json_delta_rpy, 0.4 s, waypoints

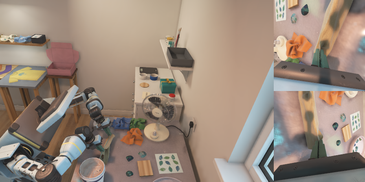R 582 -81 102, 51 14 -85, 86 0 52, 2. L 604 106 70, 51 -14 -85, -86 1 -52, 3. Base. Camera 786 -988 1129, 0 86 -52, 100 3 6

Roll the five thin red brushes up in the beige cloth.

{"right": {"position": {"x": -23.9, "y": 0.5, "z": 3.2}, "rotation": {"roll": 0.1, "pitch": -8.2, "yaw": 0.0}, "grip": 0.03}, "left": {"position": {"x": -16.1, "y": 0.9, "z": 1.0}, "rotation": {"roll": -0.2, "pitch": -8.3, "yaw": 0.0}, "grip": 0.04}, "base": {"forward": -0.2, "left": 0.0, "turn_left": 0.0}}
